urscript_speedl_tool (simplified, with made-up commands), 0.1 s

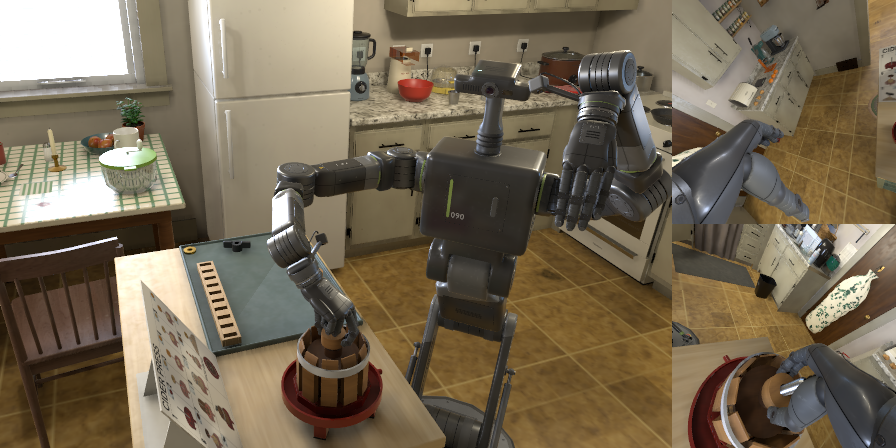R 19 795 1014, 0 100 2, 87 1 -49, 42, tips 15 14 124, 24 71 125, 7 71 126, -10 43 56, -22 42 51. L 388 409 870, 0 100 0, 40 0 92, 96, tips 15 12 123, 21 -106 124, 4 -106 125, -13 -107 122, -28 -104 102. Base. Camera 999, 1 46 89, 100 -3 0

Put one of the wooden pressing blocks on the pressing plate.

right: speedl(in_tool([0.001, 0.000, 0.018, 0.00, 0.00, 0.00]), a=5)
right: rq_move(184)
right: set_thumb([0.000, 0.000, 0.000])
right: set_index([0.000, 0.000, 0.000])
right: set_middle([0.000, 0.000, 0.000])
right: set_ring([0.000, 0.000, 0.000])
right: set_little([0.000, 0.000, 0.000])
left: speedl(in_tool([0.000, 0.000, 0.000, 0.00, 0.00, 0.00]), a=5)
left: rq_move(0)
left: set_thumb([0.000, 0.000, 0.000])
left: set_index([0.000, 0.000, 0.000])
left: set_middle([0.000, 0.000, 0.000])
left: set_ring([0.000, 0.000, 0.000])
left: set_little([0.000, 0.000, 0.000])
set_base([0.000, 0.000, 0.00])
